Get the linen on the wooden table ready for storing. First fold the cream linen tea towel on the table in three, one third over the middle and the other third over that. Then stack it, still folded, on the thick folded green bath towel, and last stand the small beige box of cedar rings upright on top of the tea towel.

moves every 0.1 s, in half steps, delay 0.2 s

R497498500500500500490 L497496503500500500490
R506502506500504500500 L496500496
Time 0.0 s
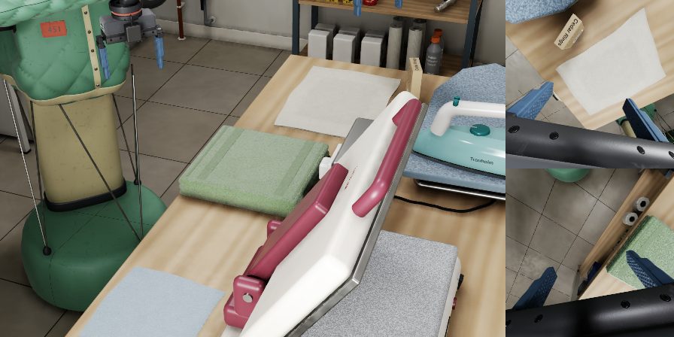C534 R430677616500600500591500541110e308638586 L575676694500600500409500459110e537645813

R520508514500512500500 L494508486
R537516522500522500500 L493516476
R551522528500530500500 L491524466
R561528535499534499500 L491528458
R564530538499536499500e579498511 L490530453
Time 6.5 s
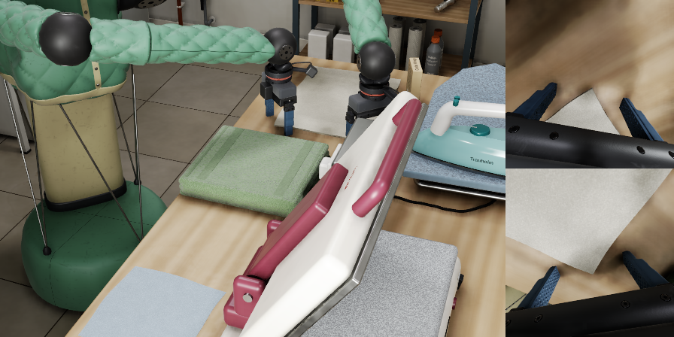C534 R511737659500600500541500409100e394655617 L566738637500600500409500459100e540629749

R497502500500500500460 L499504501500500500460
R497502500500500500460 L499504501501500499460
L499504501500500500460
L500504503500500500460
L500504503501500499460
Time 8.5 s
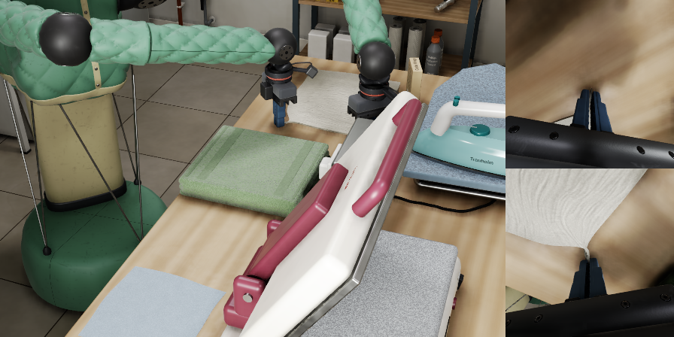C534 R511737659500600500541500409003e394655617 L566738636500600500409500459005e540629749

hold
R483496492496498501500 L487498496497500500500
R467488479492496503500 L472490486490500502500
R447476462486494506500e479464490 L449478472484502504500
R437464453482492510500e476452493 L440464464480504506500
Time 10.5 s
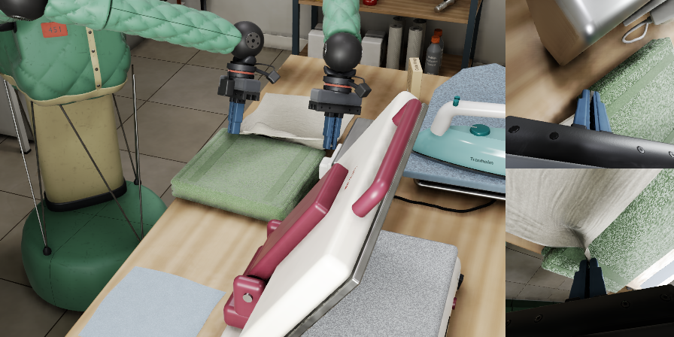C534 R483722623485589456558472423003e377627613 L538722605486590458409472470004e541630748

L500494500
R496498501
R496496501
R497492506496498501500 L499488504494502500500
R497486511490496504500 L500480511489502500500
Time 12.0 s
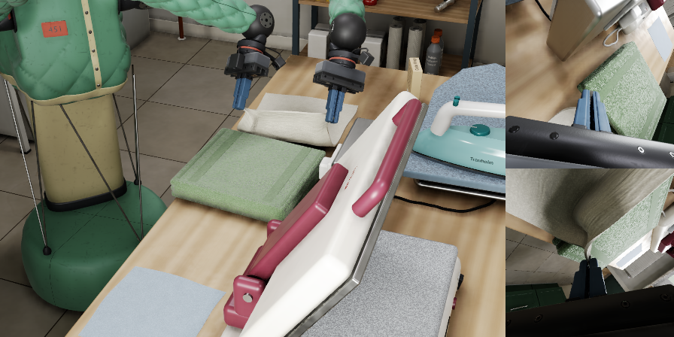C534 R486711636479571433568461438002e390616631 L540711618479573435409461485003e546645777

L499492501
R497498503
R499498504500500503509 L500492503499500499509
hold
R497498503500500500500 L500494500499500499509
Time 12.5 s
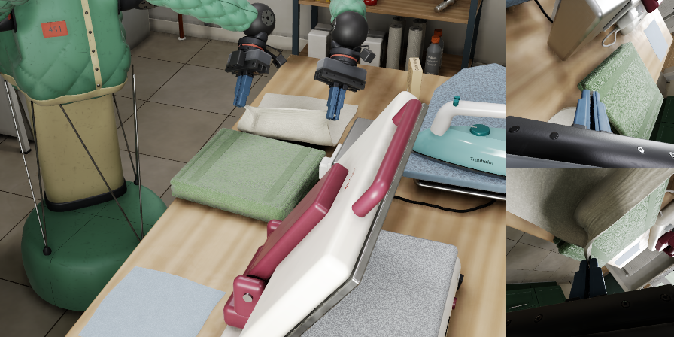C534 R486711637478570431568461438002e392615633 L541711619479572434409460486003e546648780

R494498503500500500509 L501494501
R493498504 L501494501501500499509
R493498504501500501509 L504492501
R493496504500502500509 L506492503499500499509
R493496504500502500509 L504492501499500499500
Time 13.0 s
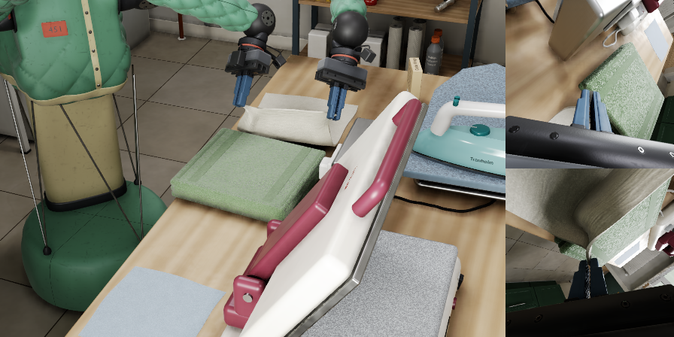C534 R486711637478569431569461439005e392615634 L541711619479572434409460486005e546648780

R494498506500500500509 L503494503499500499509
R497498503501500501509
R497498503501500501509 L500494500
R497498503500500500509
R496496501500500500509
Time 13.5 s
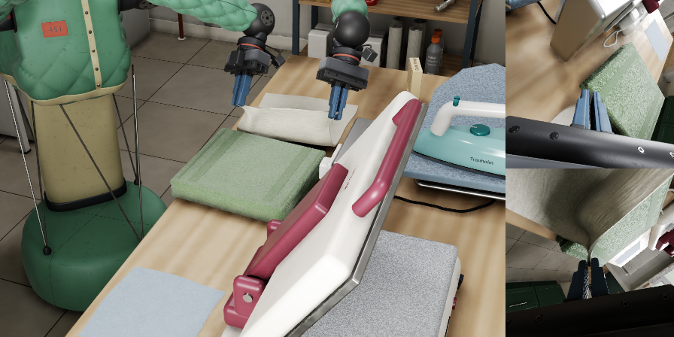C534 R486711638477569431568461438007e392615634 L542711619479572434409460486005e546648781

R496496501500500500509
R497496503501500499509
hold
hold
R497498500
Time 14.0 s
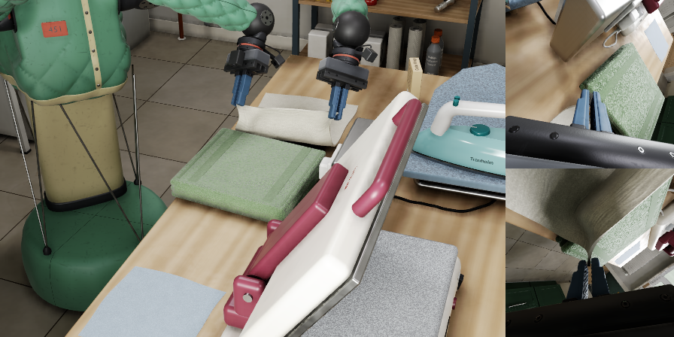C534 R485711638478569431568461439007e392615634 L542711619479572434409461486005e546648780

hold
hold
hold
hold
R494496503 L500492500
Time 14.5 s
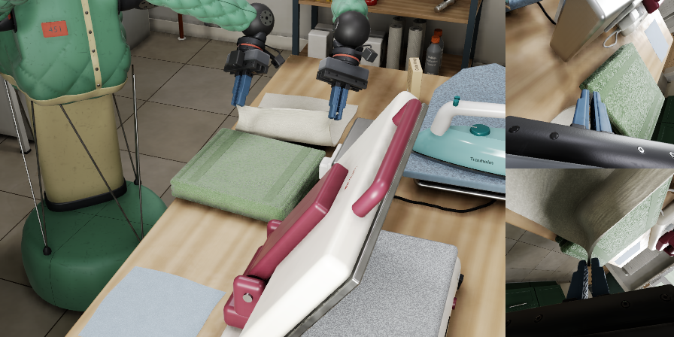C534 R485711637478569431568461439007e392615633 L542711619479572434409461486005e546648780

R493496501501502499500 L501492499500500500500
R493496501501502499509
R496496501501500499509
R497496503501500501500 L501494501501500499509
R497498503501500501509
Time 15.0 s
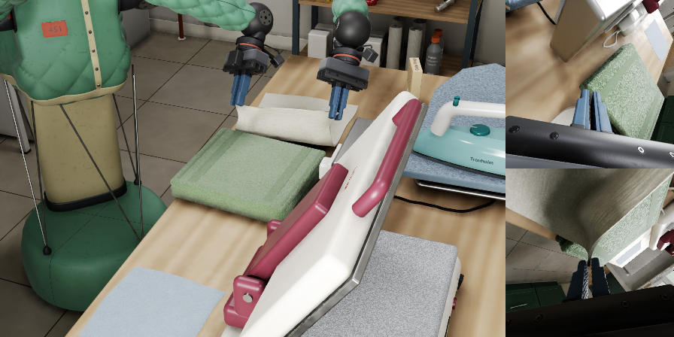C534 R485711637478570432568460438008e391615633 L542711619478572434409460486005e546648780

hold
R497498503500500500509
hold
hold
hold
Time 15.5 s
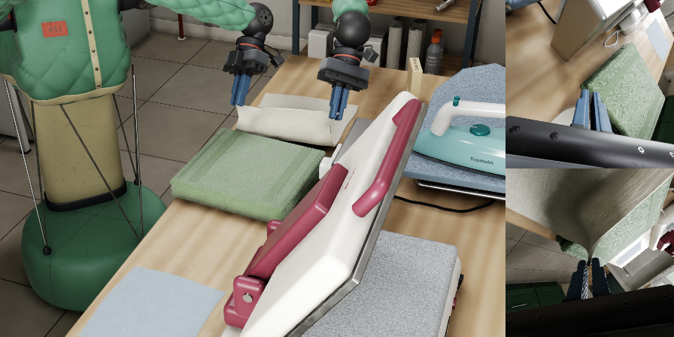C534 R485711637478570432568461438009e391615633 L542711619479572434409460486005e546648780

Re508528489
Re507544476
R496498501e505554469
Re507552473 L500494500
R497504503500500500509 L500500503
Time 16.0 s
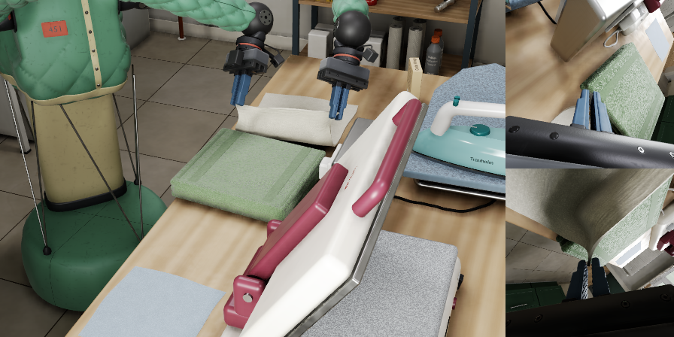C534 R485711638478570432568461438008e391618630 L542711619479572434409460486005e546647780

R499516510 L501510507497498500500
R502524516 L503522514
R504532521500500503500 L504528518
R506534525 L507530524
R507534532 L509528531
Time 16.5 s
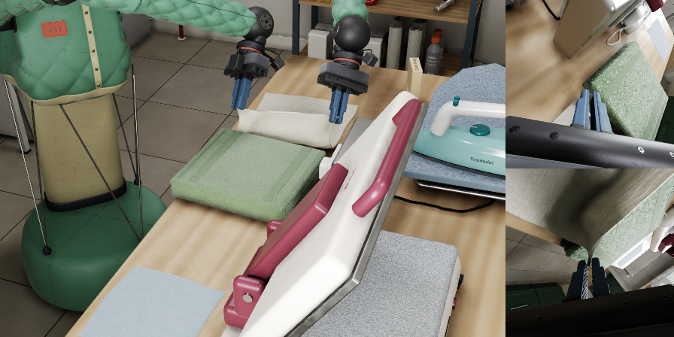C534 R486715639478570432568461438009e392624627 L543715621479572434409460486005e546649781

R507528535 L510526535
R507526538 L510524538
R507524538 L510524538
R510526538 L512522537
R510524535e533538518 L512520534
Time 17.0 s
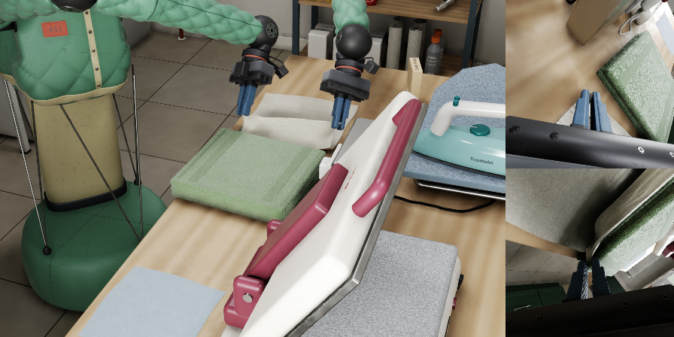C534 R488723647478570432568461438009e398630631 L545723629479572433409460486005e547656788

R507522532e528550508 L510518532
R505518527e521556498 L507516527
R503516523e518558496 L506512523499500499509
R502508513e514540500 L503506514500500497509
L501504507501500499509
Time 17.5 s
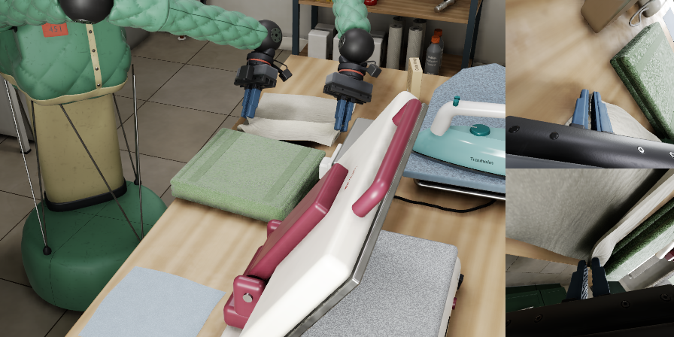C534 R491729655478570432568461438009e403638633 L548729636479571433410460486007e546663796

L500500503501502499509
L499500501501502499509
L497498503500500497509
L497498503500500497509
L500498503501500499509
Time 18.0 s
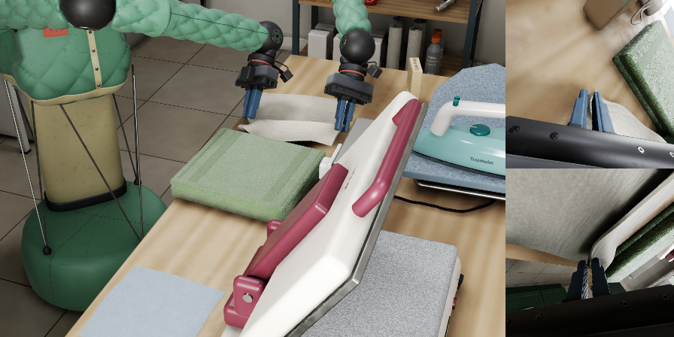C534 R491730656478570432568461438008e404642632 L548730637478571433410460486009e546664797

L499498501500500500500
L499498501500500500509
hold
R497496503
L499496501500500497509
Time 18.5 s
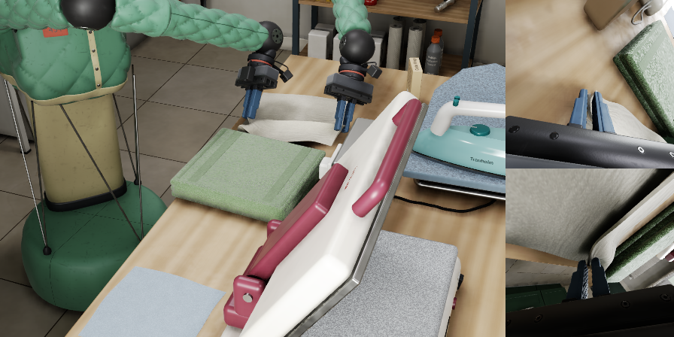C534 R491730656478570432568461438008e404642632 L548730637479571433410459486010e546664797

R496494499 L497492500
R491484492 L493484493
R484472482 L489472486
R478458471499498499500 L481456476
R476448462 L478448468501498499500
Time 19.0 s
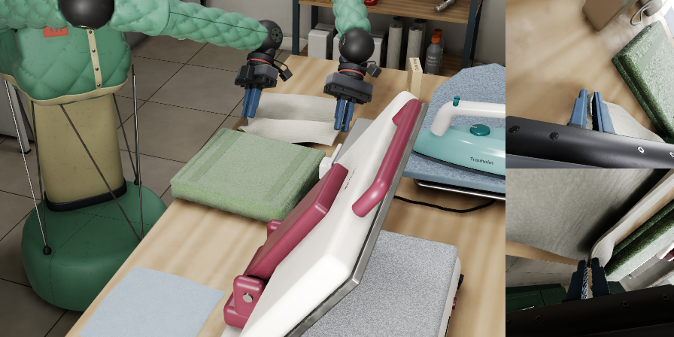C534 R491729655478570432568461438008e404641632 L548729636479572433409460486009e546664797

R476446459 L477446461
R477448455 L480448458
R480452455 L484450456
R483460461 L487458459
R486466466 L488464466
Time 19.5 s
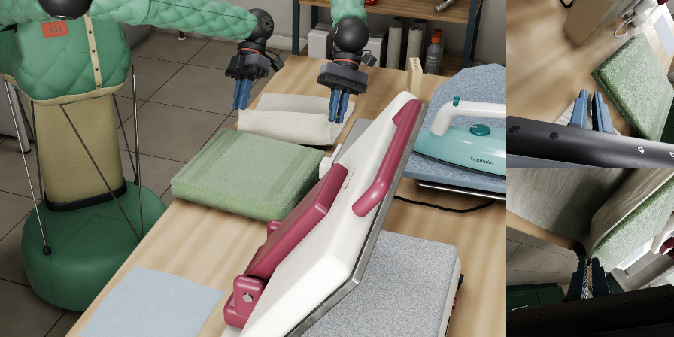C534 R485716644479569431569460439008e394632626 L543717627480572434409461484009e546654788

R488474475 L490472476
R493484487 L494482489
hold
hold
hold
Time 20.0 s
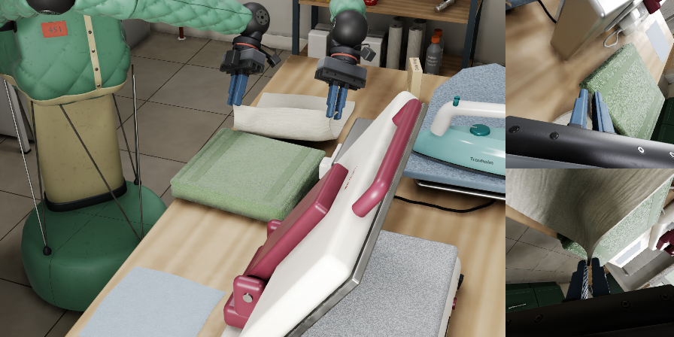C534 R483710638479569431569460439008e388628622 L542710620480572434409461485009e546647781

R494508500500498500500 L497508503
R493516499501496501500 L496520504500498500500
R494524497501496501500 L497532506500496500500
R494528497500496500500 L497538506500496500500e506518489
R496528499500496500500 L497536506
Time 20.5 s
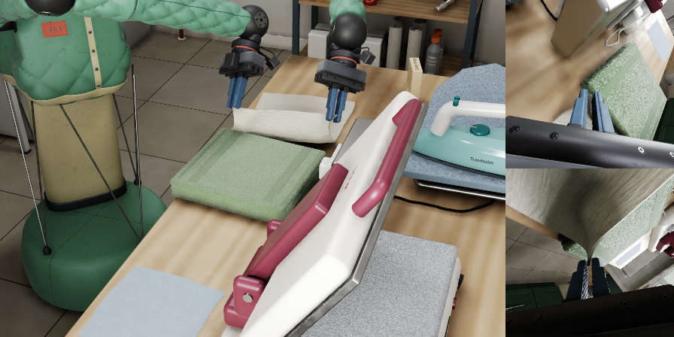C534 R483713637480570431570461440008e388628622 L541713620480572433410460484009e546647781

R494522500 L497528506500498500500
R496512501500498500500 L499514504
hold
hold
hold
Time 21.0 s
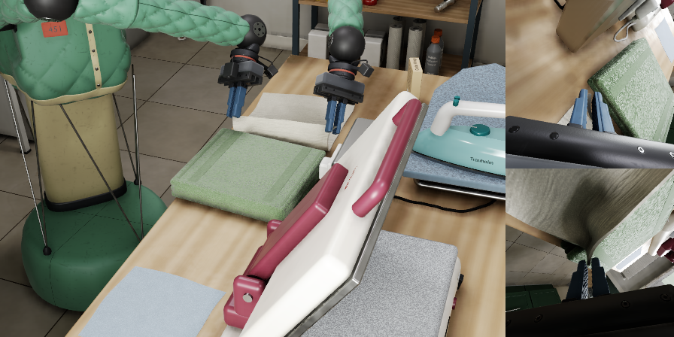C534 R483718637482569430571461442008e388631621 L541721621481572433410460482009e547650780

L499496501
hold
R497498506 L501496507
R500500514 L503496514499498499500
R504502524 L507498527
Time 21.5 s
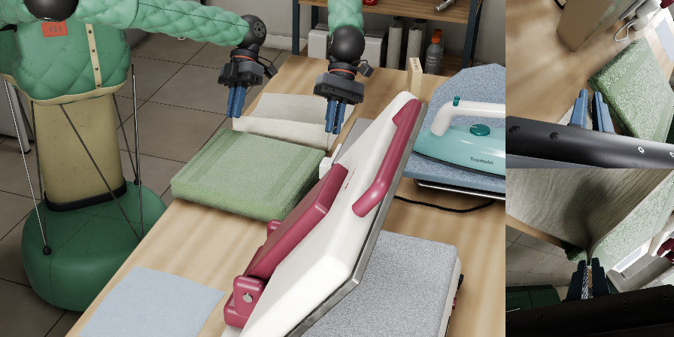C534 R483718637482570430571461442008e389631621 L541721621481572433410460482009e547650780

R509504534 L509498537501498499500
R509506540 L510502541
R507510541501502501500 L510506538
R507512535 L509510534500502500500
R509514531500502500500 L507510530
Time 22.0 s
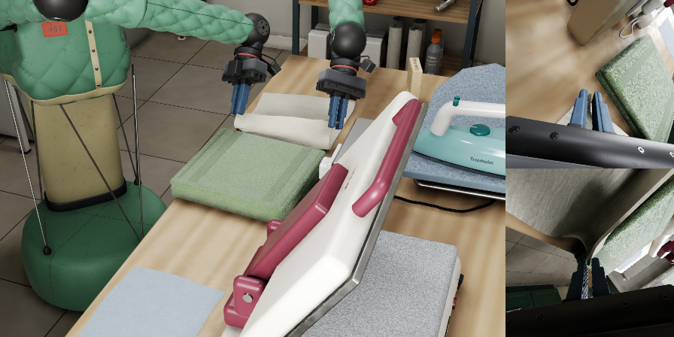C534 R485720644481569430571461442008e392632624 L544722628483572433410461481009e546654788

R506514525 L504508524
R503512523500502500500 L503508520
R500506514 L500502511
hold
L497496503
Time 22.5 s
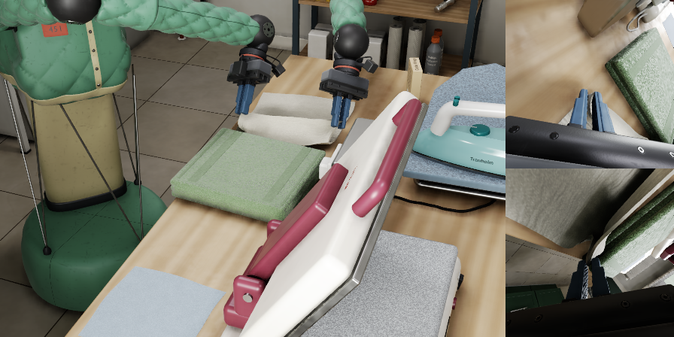C534 R487724651480570431570461440008e398636627 L546726634482572433410460481009e546660795

hold
hold
hold
hold
hold
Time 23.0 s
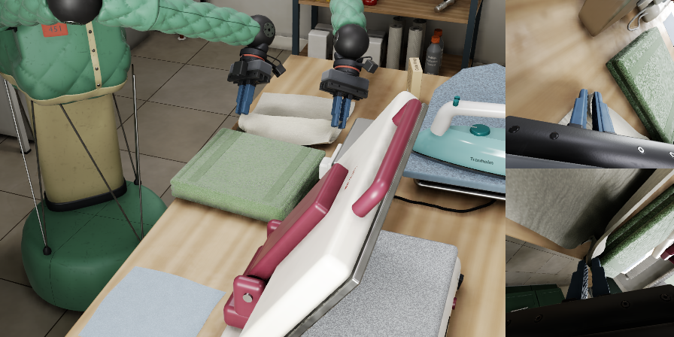C534 R487724651480570431570461440008e398636628 L546726635482572433410460481009e546661795

hold
R497496500
R496492496 L496490499501496504500
R494486492500498500500 L494484494503490508500
R491478486 L493476490503482514500
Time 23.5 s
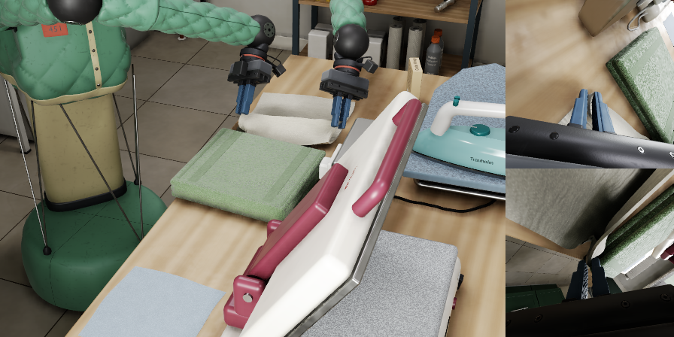C534 R487724651480570431570461440008e398636628 L546726634482572433410460481009e546661795

R490474482500496500500 L491472489504478518500
R490472479 L490470487506474523500
R491472480500496500500 L489470486506474523500
R491474483 L490474487506474523497
R491476483499498499497 L491478489506474523500
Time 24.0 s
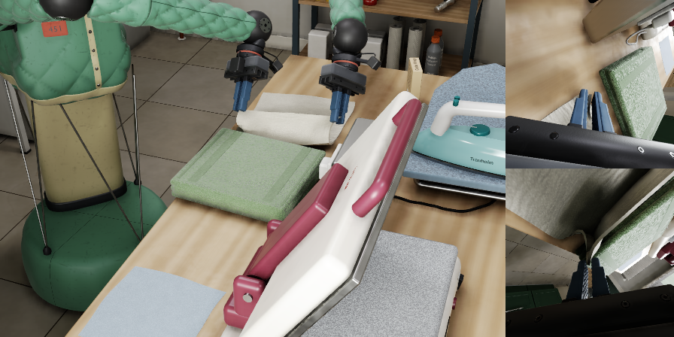C534 R486719646482570431572461442008e395633626 L545720631483572433422448464009e546657793

R493480485 L491480489506474523500
R493482487499498501500 L490482490506474523500
R494482489 L491484492504474524500
R494482489 L491484492503476523500e501492482
R493484490 L493486493504478521500e501492482
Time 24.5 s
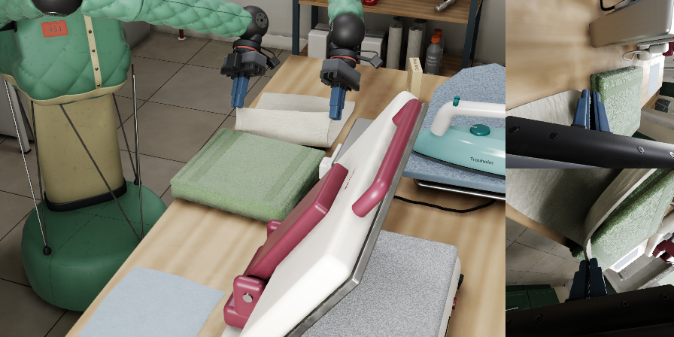C534 R485714642483569430573461444003e391629624 L543716628484572433445437445004e546651789

R493486490 L491488494506478520496e501488479
R494488492 L491488494504482516500
R496490493 L493490496503486511500
L496494499501492507509
hold
